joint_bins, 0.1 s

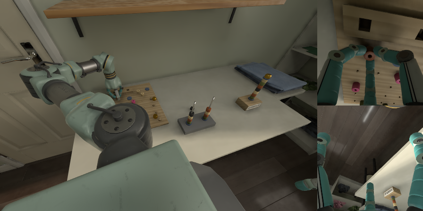R joints 116 18 -103 100 -96 98 138, 451 -34 227, 0 0 -100, 0 100 0, 142, tips 0 -82 147, 71 41 147, -71 41 147. L joints 93 128 -103 89 -120 94 -32, 32 717 30, 0 0 -100, 82 58 0, 17, tips 0 15 146, 14 -8 146, -15 -9 146. Torso joints 254. Base. Head 67 46. Camera 54 77 551, 27 64 -72, 92 -38 0

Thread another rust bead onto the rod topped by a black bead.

128 128 128 128 128 128 128 255 128 128 128 128 128 128 128 128 128 124 128 133 130 129 131 128 3 128 128 128 128 128 128 128 128 128 128 128 128 128 128 128
